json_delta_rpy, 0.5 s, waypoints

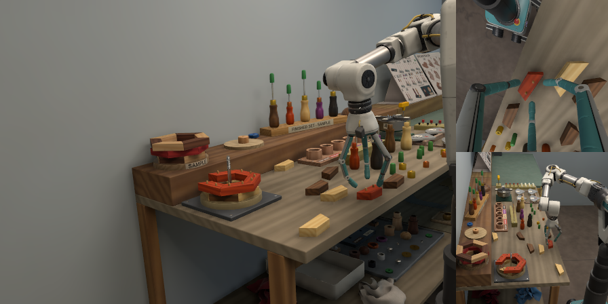R 309 -251 48, -3 -15 -99, 98 -21 0, 58, tips 0 -36 199, 30 18 200, -31 18 200. Base. Camera -88 832 403, 62 -75 -22, -78 -62 -7

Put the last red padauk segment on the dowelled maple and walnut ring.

{"arm": {"position": {"x": -0.7, "y": 0.0, "z": -30.4}, "thumb": {"thumb_x": 0.0, "thumb_y": -0.4, "thumb_z": 0.0}, "index": {"index_x": 0.3, "index_y": 0.1, "index_z": 0.1}, "middle": {"middle_x": -0.3, "middle_y": 0.1, "middle_z": 0.0}}, "base": {"forward": 0.1, "left": -0.1, "turn_left": 0.0}}
